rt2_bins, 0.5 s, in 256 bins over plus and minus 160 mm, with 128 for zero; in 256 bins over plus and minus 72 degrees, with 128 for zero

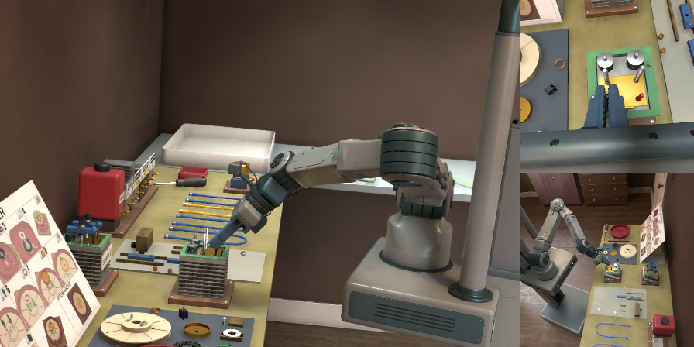R 463 200 955, 62 18 -76, 28 -96 0, 3. Base. Camera -163 1778 1533, 31 -92 -24, -94 -34 8

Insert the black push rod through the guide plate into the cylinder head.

0 128 128 126 128 128 128 254 128 128 128
